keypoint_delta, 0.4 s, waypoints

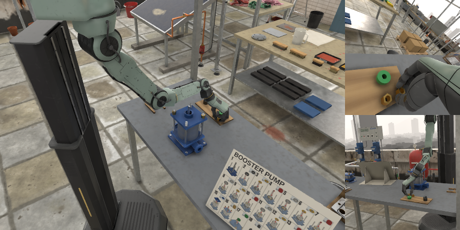R 287 1019 1160, 0 100 1, 95 0 -30, 11, tips 19 40 148, 31 71 150, 8 70 149, -13 49 73. Base. Camera 1049, 0 65 76, 100 0 0

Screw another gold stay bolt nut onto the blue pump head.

R477388490512501493491500504t502509498i499495499m500496498r500502494 B500500500
